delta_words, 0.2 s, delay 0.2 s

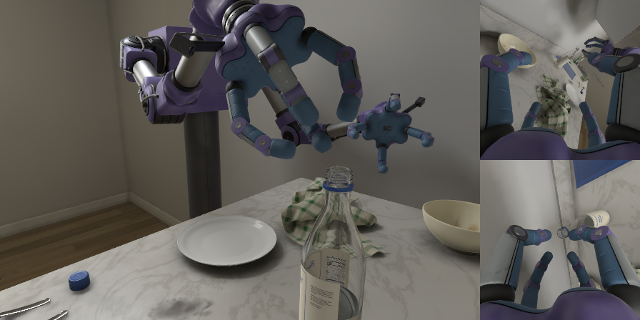R 80 57 347, 37 64 -67, 40 54 74, 54, tips 0 -37 179, 37 0 179, 0 37 179, -37 0 179. L 379 163 785, -34 8 -94, 4 -99 -10, 144, tips 0 82 179, 82 0 179, 0 -82 179, -82 0 179. Camera 1247, 0 26 96, 100 2 0

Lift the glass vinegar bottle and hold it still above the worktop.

R right 3 down 14 near 7 close 1t500500500i500500500m500500500r500500500 L right 0t500500500i500500500m500500500r500500500
